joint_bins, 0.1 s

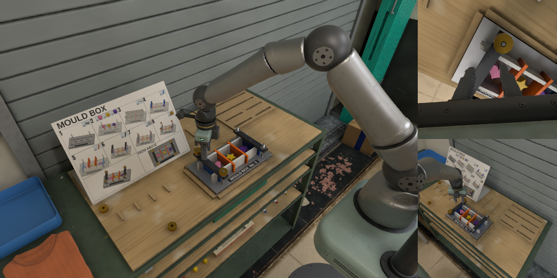R joints -25 40 1 91 -1 50 -10, 555 243 126, 0 0 -100, 59 -80 0, 38. Torso joints 534. Camera -15 710 807, 59 -49 -64, -65 -76 0

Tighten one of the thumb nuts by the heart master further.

137 132 140 121 119 132 87 87 128
